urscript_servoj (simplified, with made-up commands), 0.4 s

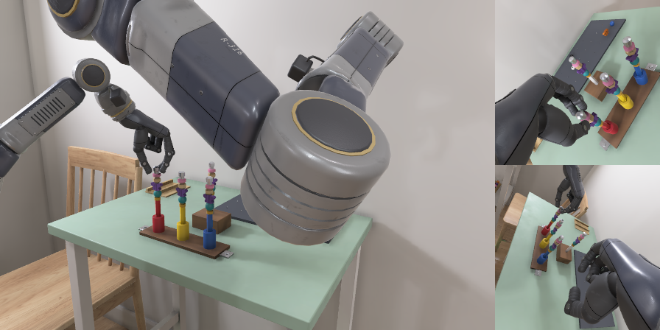R joints 95 61 -76 104 107 -88 -62, 359 -301 242, 6 16 -98, 34 92 17, 14, tips 17 27 106, 17 67 108, 6 44 74, -10 40 66, -21 39 59. L joints -30 6 -1 123 -1 -90 2, 377 19 167, 2 -1 -100, -88 48 -2, 15, tips 17 -32 124, 25 -62 126, 7 -62 125, -10 -41 57, -22 -41 51. Torso joints 649. Base. Camera -215 -558 391, 84 47 -26, 49 -87 2
right: servoj([1.6516, 1.0675, -1.3202, 1.8189, 1.8616, -1.5371, -1.0758])
right: rq_move(219)
right: set_thumb([0.017, 0.027, 0.106])
right: set_index([0.017, 0.067, 0.108])
right: set_middle([0.006, 0.044, 0.074])
right: set_ring([-0.010, 0.040, 0.066])
right: set_little([-0.021, 0.039, 0.059])
left: servoj([-0.5251, 0.1069, -0.0188, 2.1398, -0.0256, -1.5791, 0.0325])
left: rq_move(216)
left: set_thumb([0.017, -0.032, 0.124])
left: set_index([0.025, -0.062, 0.126])
left: set_middle([0.007, -0.062, 0.125])
left: set_ring([-0.010, -0.041, 0.057])
left: set_little([-0.022, -0.041, 0.051])
set_torso([0.649])
set_base([0.000, 0.000, 0.0000])

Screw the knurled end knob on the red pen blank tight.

right: rq_move(218)
right: set_ring([-0.010, 0.040, 0.065])
right: set_little([-0.021, 0.039, 0.060])
left: servoj([-0.7330, 0.2351, -0.1527, 1.9981, -0.6032, -1.8628, 0.8615])
left: rq_move(209)
left: set_thumb([0.016, -0.031, 0.124])
left: set_index([0.024, -0.064, 0.125])
left: set_ring([-0.010, -0.040, 0.063])
left: set_little([-0.021, -0.039, 0.057])
